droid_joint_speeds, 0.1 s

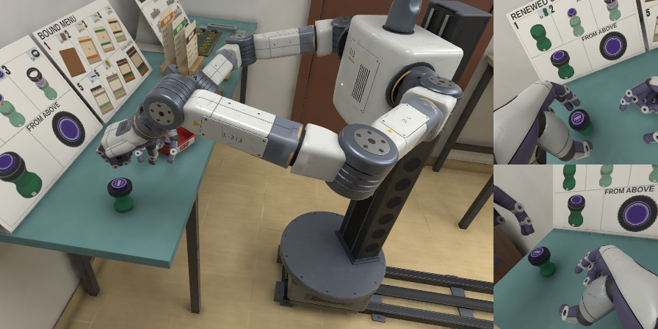R joints 76 18 -82 81 40 -44 106, 690 96 62, 14 73 -67, 98 -19 0, 38, tips 15 10 124, 15 83 125, 6 44 74, -10 40 66, -21 39 60. L joints 92 37 -80 64 92 -60 17, 728 194 141, -6 -28 -96, -97 25 -1, 60, tips 15 -9 124, 24 -84 125, 6 -84 126, -10 -40 66, -22 -39 59. Torso joints 605. Base. Camera 650 791 599, -21 -75 -63, -97 22 7

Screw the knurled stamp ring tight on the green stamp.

[0.01, 0.01, 0.00, 0.00, 0.02, 0.00, -0.01, 0.61, 0.000, 0.000, 0.000, 0.000, 0.000, 0.000, 0.000, 0.000, 0.000, 0.000, 0.000, 0.000, 0.000, 0.000, 0.000, -0.14, 0.46, 0.18, 0.63, 0.09, 0.24, 0.80, 0.38, 0.000, 0.000, 0.000, 0.000, 0.000, 0.000, 0.000, 0.000, 0.000, 0.000, 0.000, 0.000, 0.000, 0.000, 0.000, -0.006, 0.000, 0.000, 0.00]
